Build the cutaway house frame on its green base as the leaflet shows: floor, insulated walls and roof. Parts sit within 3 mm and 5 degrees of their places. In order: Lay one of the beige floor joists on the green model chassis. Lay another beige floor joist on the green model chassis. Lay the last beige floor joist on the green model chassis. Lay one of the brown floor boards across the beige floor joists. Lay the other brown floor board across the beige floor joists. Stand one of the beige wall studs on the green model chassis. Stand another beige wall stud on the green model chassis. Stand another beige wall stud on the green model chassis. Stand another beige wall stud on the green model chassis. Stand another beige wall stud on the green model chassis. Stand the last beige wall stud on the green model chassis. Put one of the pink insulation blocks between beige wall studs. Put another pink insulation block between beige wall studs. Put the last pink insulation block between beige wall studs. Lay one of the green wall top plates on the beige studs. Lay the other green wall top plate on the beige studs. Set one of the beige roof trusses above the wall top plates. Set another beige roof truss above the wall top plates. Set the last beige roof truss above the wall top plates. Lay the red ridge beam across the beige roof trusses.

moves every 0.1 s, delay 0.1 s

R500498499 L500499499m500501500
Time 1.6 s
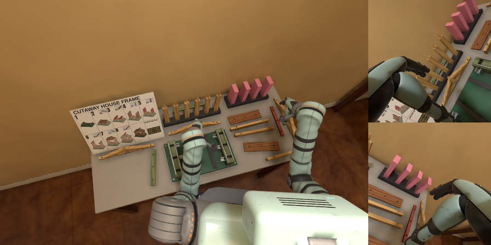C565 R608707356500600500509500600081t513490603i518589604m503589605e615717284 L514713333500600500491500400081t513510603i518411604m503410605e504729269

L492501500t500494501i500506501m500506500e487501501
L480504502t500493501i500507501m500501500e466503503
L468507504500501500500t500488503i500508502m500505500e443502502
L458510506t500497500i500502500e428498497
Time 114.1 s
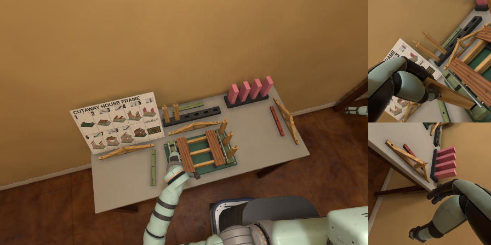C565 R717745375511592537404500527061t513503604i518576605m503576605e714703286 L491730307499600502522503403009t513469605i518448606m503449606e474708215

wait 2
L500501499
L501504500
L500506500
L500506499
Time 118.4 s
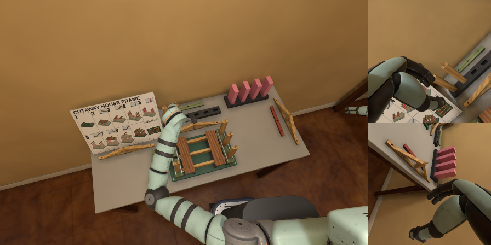C565 R717745375511592537404501527061t513503604i518576605m503576605e714702286 L489718359500600500524500403032t513483605i518438605m503438605e477699266

L499516548501499501500
L499516548
L500517544
L501522528501500501500
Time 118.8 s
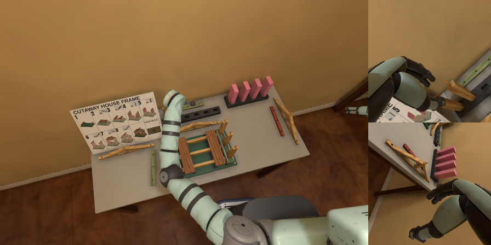C565 R717745375511592537404501527061t513503604i518576605m503576605e714703286 L488726383501600499526499403032t513483605i518438605m503438605e492697288

L501524512
L500515503
L500505499
L500501498
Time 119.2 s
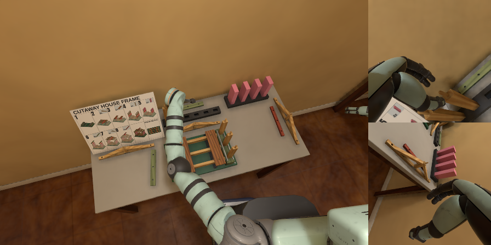C565 R717745375511592537404500527061t513503604i518576605m503576605e714703286 L488733387500600500526500403032t513483605i518438605m503438605e496698291

hold
hold
hold
hold
hold
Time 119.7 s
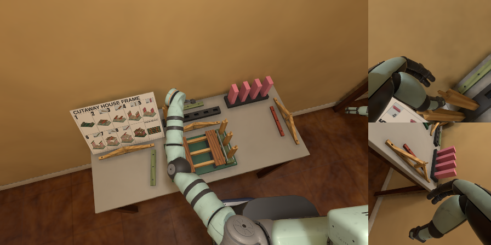C565 R717745375511592537404500527061t513503604i518576605m503576605e714703286 L488733387500600500526500403032t513483605i518438605m503438605e496699291

L500507498
L500517499
L500525499
L499528499
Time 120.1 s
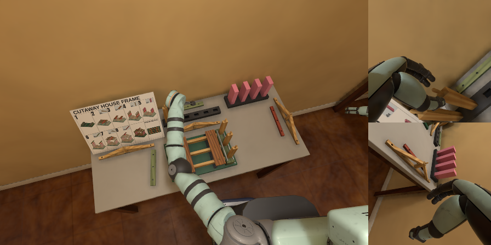C565 R717745375511592537404500527061t513503604i518576605m503576605e714703286 L488741387500600500526500403032t513483605i518438605m503438605e497701290

L500526498500499500500
L500520498
L500510498
hold
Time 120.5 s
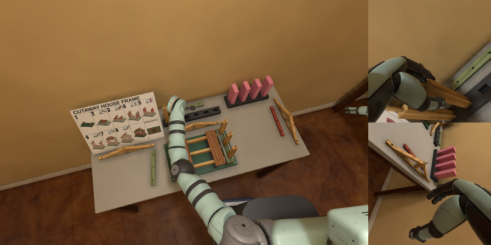C565 R717745375511592537404500527061t513503604i518576605m503576605e714703286 L488750387500600500526500404032t513483605i518438605m503438605e499704290

hold
hold
Lt500492500i499506500m500506500
Lt501485500i500508501m500510501
Lt501485500i500508501m500510500
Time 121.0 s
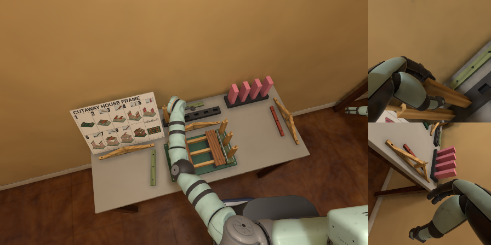C565 R717745375511592537404500527061t513503604i518576605m503576605e714703286 L488750387500600500526500404022t513477605i518442606m503443606e499704290

Li500508499m500507499
Lt500495499i500505499
Lt500493498i499506498m500506498
Lt499491497i499508498m501507498
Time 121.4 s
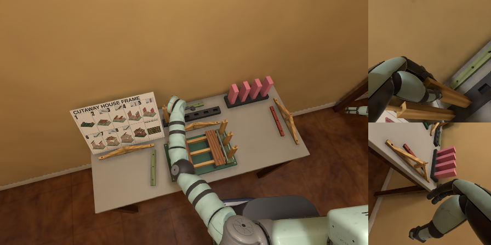C565 R717745375511592537404500527061t513503604i518576605m503576605e714703286 L488750387500600500526500404011t514471606i518447606m503448606e499704290

Lt499490496i499510497m501509497
Lt499488496i500512497
Lt499485495i500512496m500509496
Lt499480493m500508496
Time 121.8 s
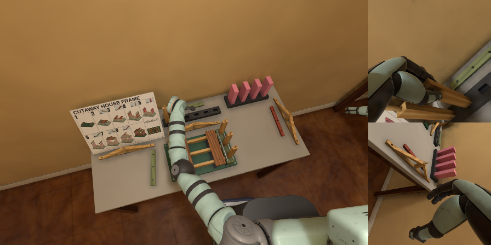C565 R717745375511592537404500527061t513503604i518576605m503576605e714703286 L488750387500600500526500404009t513472605i518451606m504451605e499704290

hold
L500496499
L500486499
L499474496
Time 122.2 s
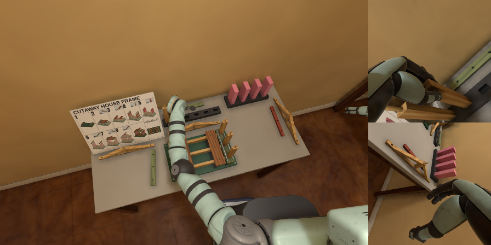C565 R717745375511592537404500527061t513503604i518576605m503576605e714703286 L488747387500600500526500404009t512472605i518451605m504450605e499703290

L499467485
L499464474
L498468464
L497471458
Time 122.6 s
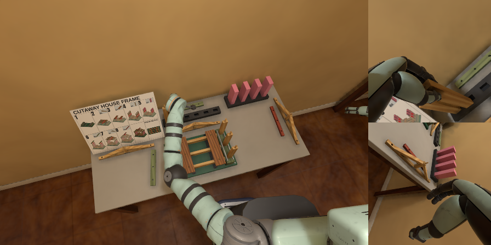C565 R717745375511592537404500527061t513503604i518576605m503576605e714703286 L488735379499600501527501404009t511472605i518451605m504450605e492703285

L498475455
L498479453
L498483452
L498487451
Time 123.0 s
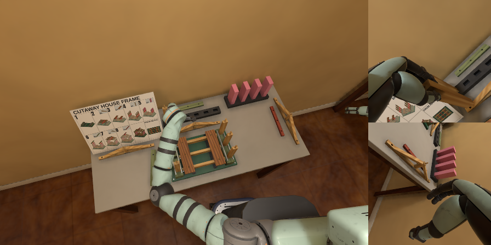C565 R717745375511592537404500527061t513503604i518576605m503576605e714703286 L487725359499600501526501404009t511472605i518451605m504450605e480704269

L497492449
L498496449
L498499449
L498503452
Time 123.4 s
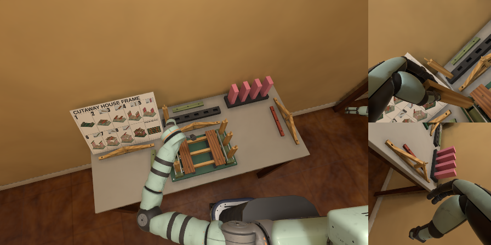C565 R717745375511592537404500527061t513503604i518576605m503576605e714703286 L487722335499600501526501404009t510472605i518451605m504450605e469699244

L498509464
L499514478
L499510490
hold
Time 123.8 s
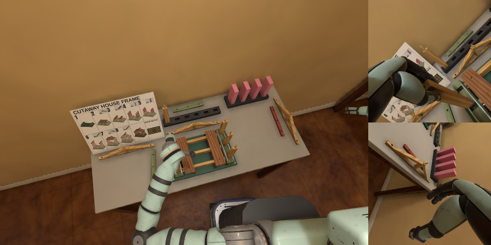C565 R717745375511592537404500527061t513503604i518576605m503576605e714702286 L487726324500600501526501404009t510472605i518451605m504450605e469700234

hold
hold
L500499498
hold
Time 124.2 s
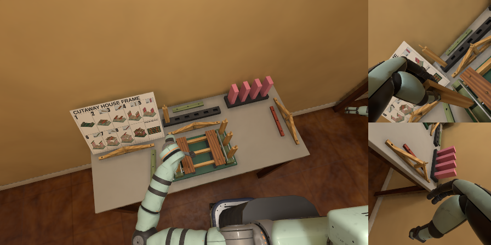C565 R717745375511592537404500527061t513503604i518576605m503576605e714703286 L487727324500600500526500404009t510472605i518451605m504450605e469700233

hold
hold
L500499500
L501499500
hold
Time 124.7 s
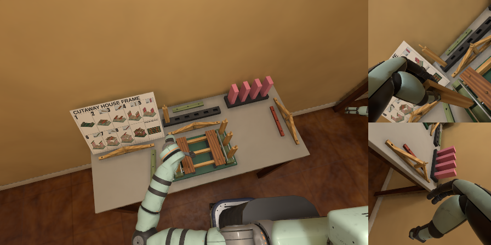C565 R717745375511592537404501527061t513503604i518576605m503576605e714702286 L487727324500600500526500404009t510472605i518451605m504450605e469700233

hold
hold
L500505499500497500500
L501510500499494501500
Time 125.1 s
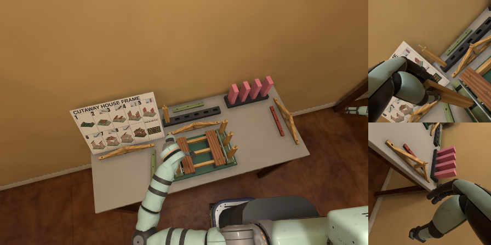C565 R717745375511592537404500527061t513503604i518576605m503576605e714703286 L487727324500600500527500404009t510472605i518451605m504450605e469700233

L501506500499495501500
hold
hold
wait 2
L500501499
